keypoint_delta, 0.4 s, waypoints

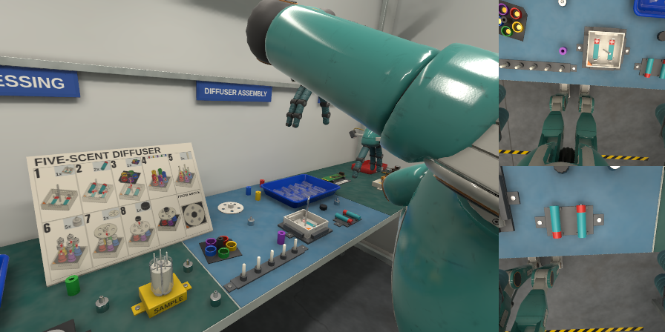R 420 238 819, 1 100 0, 77 0 63, 126, tips 0 -75 146, 12 74 147, -12 74 147. L 171 64 684, 0 100 0, 77 0 63, 126, tips 0 75 145, 12 -74 147, -12 -74 147. Base. Camera 436, 1 28 96, 100 -5 0

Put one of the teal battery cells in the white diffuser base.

R500503501504499504495499495t500509500i500491500m500491500 L491511496493501498505501502t500491500i500509500m500509500 B500500500
